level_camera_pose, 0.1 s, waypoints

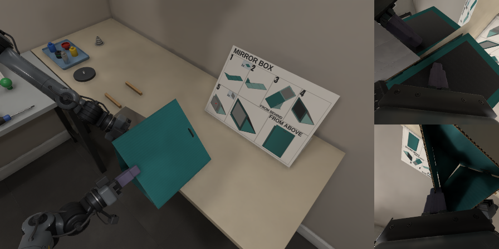R -164 663 371, 70 1 71, -52 69 50, 2. L -171 724 523, 80 57 -20, 59 -67 44, 0. Base. Camera 776, 0 76 65, 100 0 0
R459666343570501571448569550002 L457681381580557480559433544000 B500500500

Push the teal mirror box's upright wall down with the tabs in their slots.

R459667343570500571450571549000 L457682380580557480559433544000
